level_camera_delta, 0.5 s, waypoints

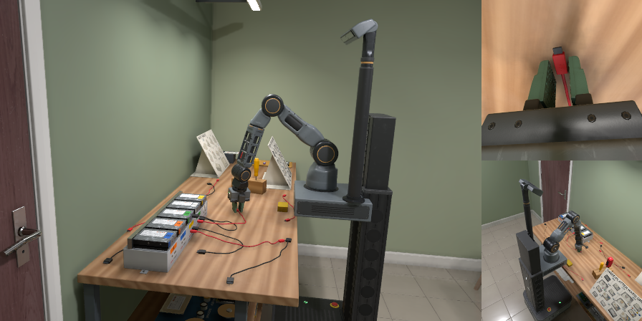R 4 583 1683, -6 98 16, 94 0 33, 20. Base. Camera 598, 1 20 98, 100 -3 0

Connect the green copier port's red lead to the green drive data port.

R500501500500500500480 B500500500
